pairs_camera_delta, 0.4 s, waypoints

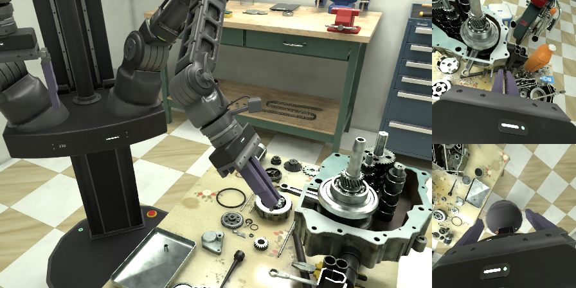R -381 -74 698, 1 85 53, -95 17 -25, 110. L 107 105 689, 58 80 17, -43 48 -77, 7. Camera 1421, -1 -85 -53

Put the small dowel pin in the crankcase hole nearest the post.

R: position x=+0 y=+0 z=+0 | L: position x=+35 y=+10 z=-12 rotation rx=-0.9 ry=+0.9 rz=-1.4 grip=-7
